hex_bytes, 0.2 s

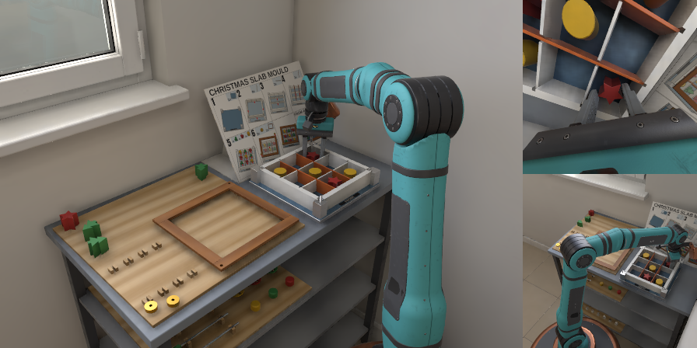R 170 699 1311, 0 100 -1, -99 0 16, 43. Camera 753, 0 51 86, 100 -1 0

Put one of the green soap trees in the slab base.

8148086E08008008009CD
